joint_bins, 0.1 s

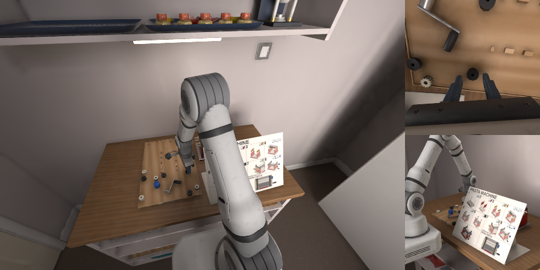R joints -16 35 118 -1 27 -87, 503 129 912, 0 -1 -100, 97 24 0, 40. Torso joints 569. Base. Camera 5 134 1608, 73 -14 -67, -18 -98 0

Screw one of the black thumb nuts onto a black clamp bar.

128 131 128 128 125 128 93 128 128 128 128
